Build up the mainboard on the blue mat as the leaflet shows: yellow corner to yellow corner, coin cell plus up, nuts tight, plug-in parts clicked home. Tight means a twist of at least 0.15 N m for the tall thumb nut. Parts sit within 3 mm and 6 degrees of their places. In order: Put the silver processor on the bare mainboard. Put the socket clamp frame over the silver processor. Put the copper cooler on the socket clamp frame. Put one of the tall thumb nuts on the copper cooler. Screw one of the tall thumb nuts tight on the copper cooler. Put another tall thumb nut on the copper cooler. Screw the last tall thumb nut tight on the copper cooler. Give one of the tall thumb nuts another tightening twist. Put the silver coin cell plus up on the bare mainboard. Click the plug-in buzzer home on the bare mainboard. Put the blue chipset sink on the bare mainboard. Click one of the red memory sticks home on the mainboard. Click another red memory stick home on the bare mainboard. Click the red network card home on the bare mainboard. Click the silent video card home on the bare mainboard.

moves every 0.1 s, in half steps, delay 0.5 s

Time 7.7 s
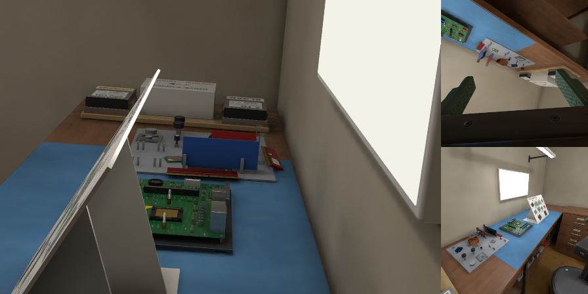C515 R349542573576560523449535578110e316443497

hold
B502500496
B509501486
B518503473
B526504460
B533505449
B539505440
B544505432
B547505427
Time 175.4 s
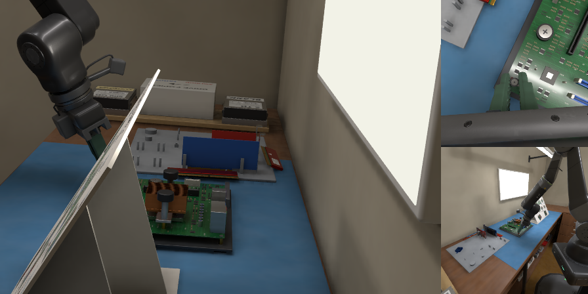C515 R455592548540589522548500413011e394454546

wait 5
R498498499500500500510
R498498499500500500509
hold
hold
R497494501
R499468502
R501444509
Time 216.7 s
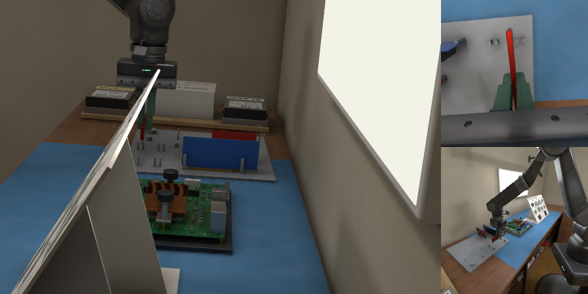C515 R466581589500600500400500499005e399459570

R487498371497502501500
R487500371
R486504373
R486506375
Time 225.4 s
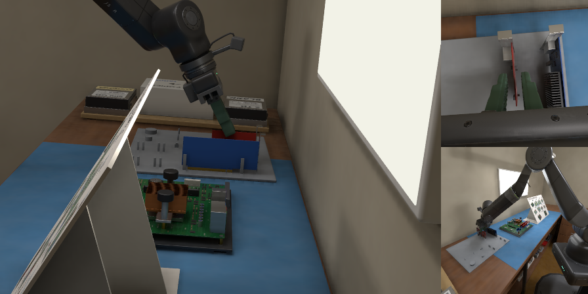C515 R508586597548587499500498400018e414473579

R498498499500500500482
hold
hold
hold
hold
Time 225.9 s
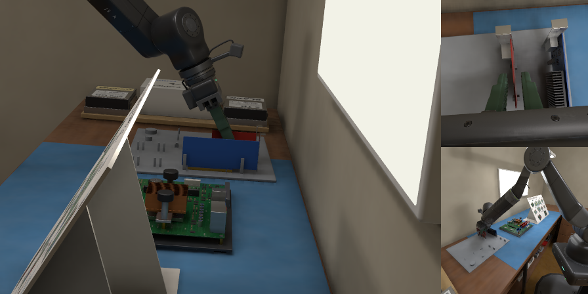C515 R508588597549587499500498400018e415474580

hold
hold
hold
R499470497
R497440497
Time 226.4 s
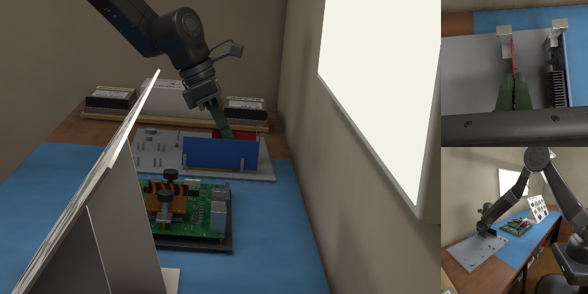C515 R508588597549587499501499400001e415474580

R489414488
R479410474
R461428448
R445456420500502500500
R444476396
R452490382
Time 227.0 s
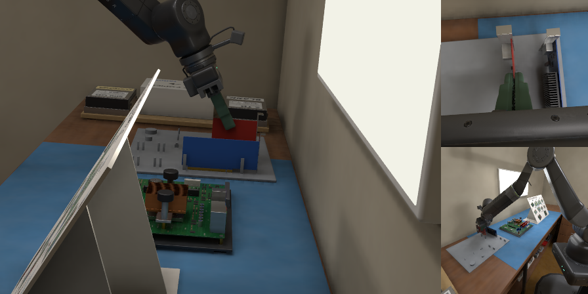C515 R507577596549587499501499400001e409468577

R464502376502502501500
R477510376
R492528387
R503546406
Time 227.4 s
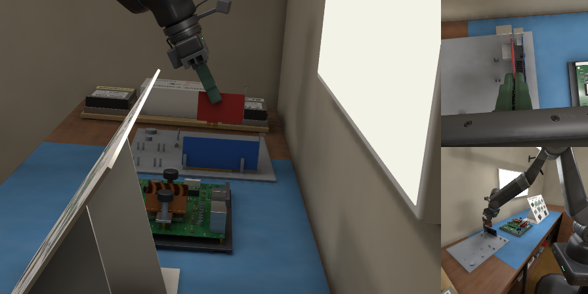C515 R497566580549587499500499400001e398458566

R506556441
R502554475
R498532495
R496510499
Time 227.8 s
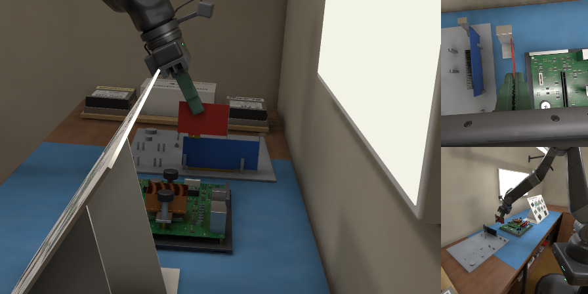C515 R492569554549587500499500400001e396455555

hold
hold
hold
R499502502
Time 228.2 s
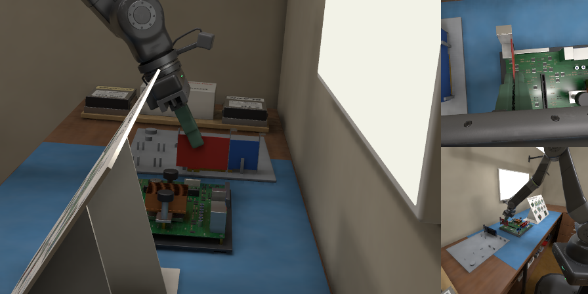C515 R493580546548588499499500400001e404459553

R499506502
R497510501
R498510499
R498510499
R498508499
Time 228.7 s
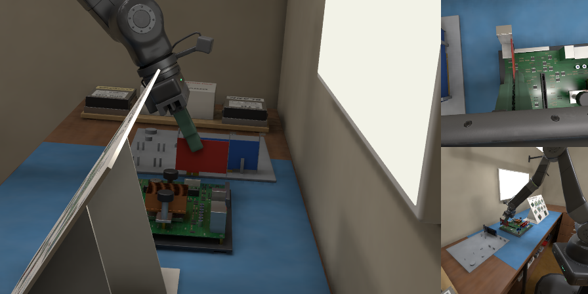C515 R493580546548588499499500400001e404459553

R496512501
R498506499
hold
hold
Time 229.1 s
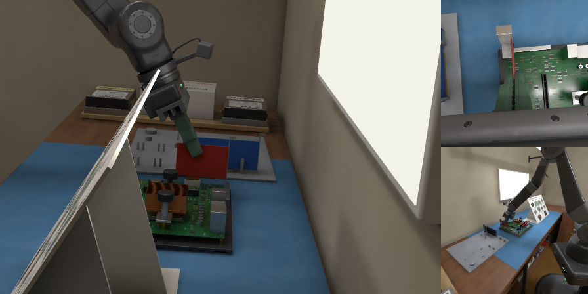C515 R493582546549587499499500400001e406460553

R498506499
R498512499
R498516499
R499520497
hold
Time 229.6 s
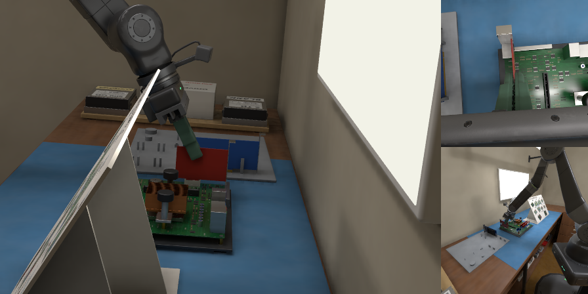C515 R493583546549587499499500400001e407461553

hold
hold
R499508497
R499498497
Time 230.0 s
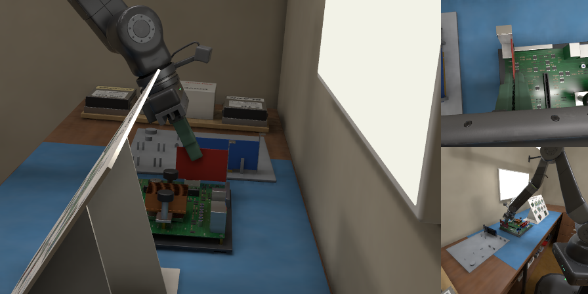C515 R493584546549587499499500400001e407461553

R498494499
hold
hold
R498498499500500500500
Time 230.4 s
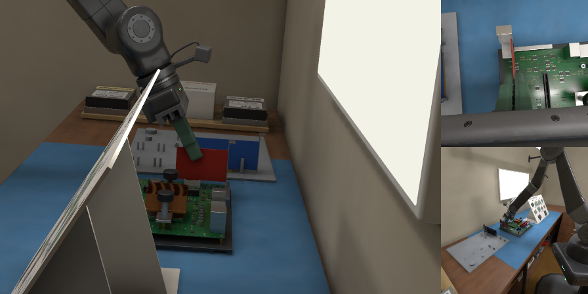C515 R493584546549587499499500400001e407461553

hold
hold
hold
hold
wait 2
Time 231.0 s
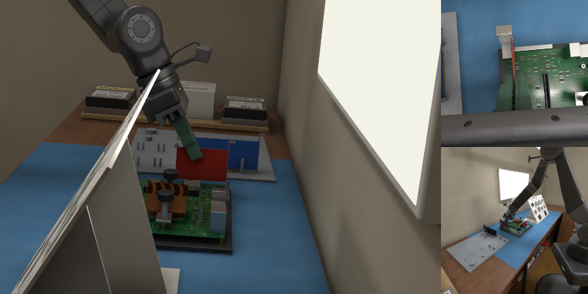C515 R493584546549587500499500400001e407461553

hold
R498498499500500500511
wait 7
R497492501
R498466499
R499444504
R501446517499500502500
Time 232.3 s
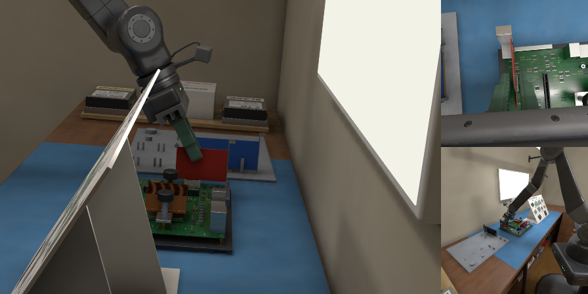C515 R493584546549587500499500400012e407461553

R505464540498500506517
R513486574499500510500
R519502604500498513500
R521512619499498515500
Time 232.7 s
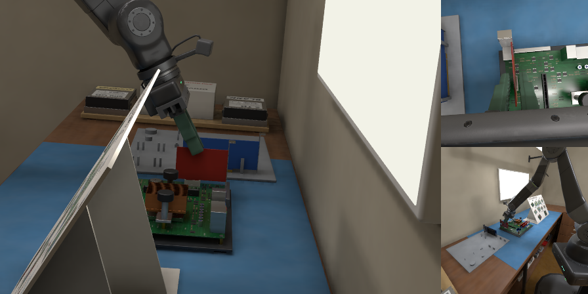C515 R493577546549587500499500400012e402458553

R519516617497498514500
R514518594498498512500
R510516563
R505508529501500503500
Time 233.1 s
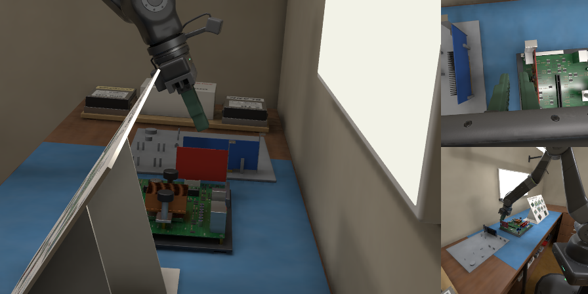C515 R496573561543590499500499400029e402459559

R499500508
hold
hold
R498516499
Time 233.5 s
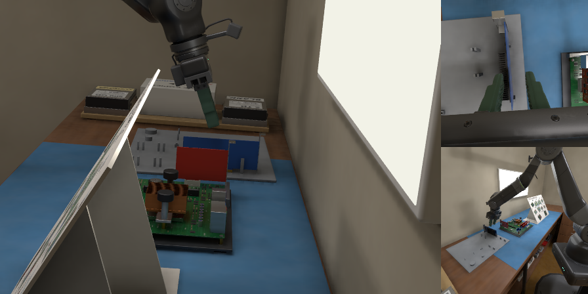C515 R500577581535594498501497400029e408465570

R498536499
R498546499
R498542499
R498532499
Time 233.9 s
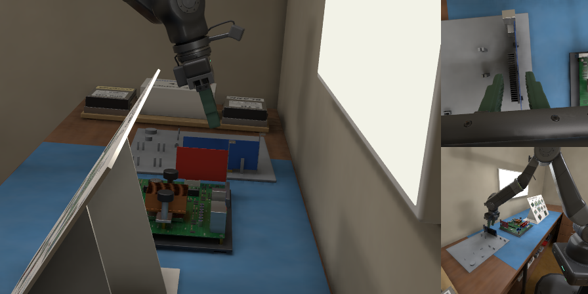C515 R500578583535594498501498400029e408465570

R497520501
R497510501
R498502499
hold
